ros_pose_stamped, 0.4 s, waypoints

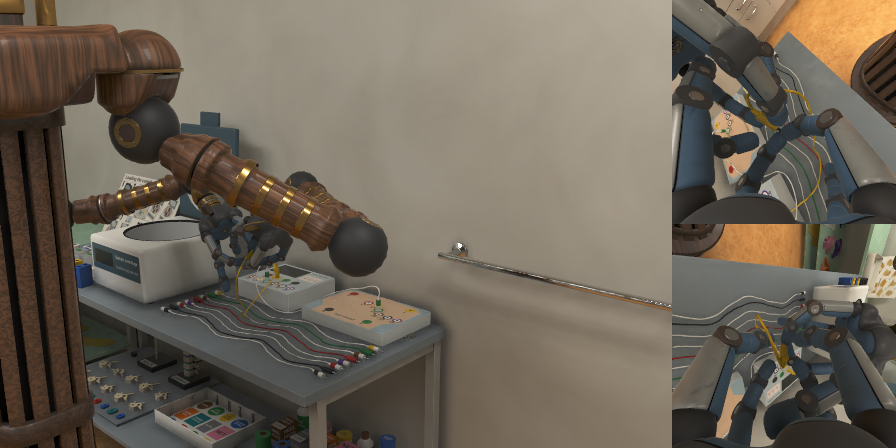R 508 -17 231, 0 71 -71, 72 49 50, 45, tips 0 -32 179, 32 0 179, 0 32 179, -32 0 179. L 510 10 200, -1 -71 -71, -100 1 0, 0, tips 0 8 163, 121 0 175, 0 -8 163, -116 0 177. Base. Camera -650 -1413 755, 71 66 -24, 68 -73 -1
right_pose: {position: {x: 0.5083, y: -0.0171, z: 0.2311}, orientation: {x: -0.359, y: -0.851, z: -0.354, w: 0.148}}
right_gripper: {position: 0.0446}
right_thumb: {thumb_x: 0.0000, thumb_y: -0.0321, thumb_z: 0.1792}
right_index: {index_x: 0.0320, index_y: -0.0002, index_z: 0.1789}
right_middle: {middle_x: -0.0003, middle_y: 0.0322, middle_z: 0.1789}
right_ring: {ring_x: -0.0320, ring_y: 0.0003, ring_z: 0.1789}
left_pose: {position: {x: 0.5096, y: 0.0097, z: 0.1996}, orientation: {x: 0.650, y: -0.657, z: 0.268, w: 0.271}}
left_gripper: {position: 0.0000}
left_thumb: {thumb_x: 0.0000, thumb_y: 0.0076, thumb_z: 0.1628}
left_index: {index_x: 0.1214, index_y: 0.0000, index_z: 0.1751}
left_middle: {middle_x: 0.0001, middle_y: -0.0077, middle_z: 0.1630}
left_ring: {ring_x: -0.1161, ring_y: 0.0000, ring_z: 0.1770}
base: {forward: 0.0000, left: 0.0000, turn_left: 0.000}

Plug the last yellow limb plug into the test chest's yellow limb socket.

right_pose: {position: {x: 0.5085, y: -0.0171, z: 0.2313}, orientation: {x: -0.359, y: -0.851, z: -0.354, w: 0.147}}
right_gripper: {position: 0.0443}
right_thumb: {thumb_x: 0.0000, thumb_y: -0.0322, thumb_z: 0.1792}
right_index: {index_x: 0.0321, index_y: -0.0002, index_z: 0.1789}
right_ring: {ring_x: -0.0321, ring_y: 0.0003, ring_z: 0.1788}
left_pose: {position: {x: 0.5097, y: 0.0098, z: 0.2000}, orientation: {x: 0.650, y: -0.657, z: 0.268, w: 0.271}}
left_gripper: {position: 0.0002}
left_thumb: {thumb_x: 0.0000, thumb_y: -0.0097, thumb_z: 0.1465}
left_index: {index_x: 0.1210, index_y: 0.0000, index_z: 0.1753}
left_middle: {middle_x: 0.0001, middle_y: 0.0192, middle_z: 0.1361}
left_ring: {ring_x: -0.1157, ring_y: 0.0000, ring_z: 0.1772}
base: {forward: -0.0001, left: 0.0000, turn_left: 0.000}
